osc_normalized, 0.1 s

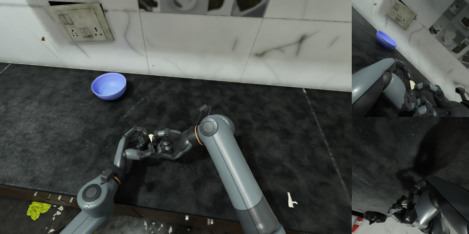R 481 -18 84, -1 100 5, -23 5 -97, 0, tips 18 35 108, 25 55 109, 6 44 65, -13 42 58. L 484 -13 83, 58 -80 -17, -81 -59 3, 13, tips 17 -26 107, 26 -67 109, 6 -44 74, -13 -41 67. Camera 211 -139 584, 60 9 -80, 14 -99 -1

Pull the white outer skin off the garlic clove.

[0.000, 0.000, 0.000, 0.000, 0.000, 0.000, 1.00, 0.000, 0.000, 0.000, 0.000, 0.000, 0.000, 0.000, 0.000, 0.000, 0.000, 0.000, 0.000, 0.000, 0.000, 0.000, 0.000, 0.000, 0.000, 0.80, 0.000, 0.000, 0.000, 0.000, 0.000, 0.000, 0.000, 0.000, 0.000, 0.000, 0.000, 0.000]
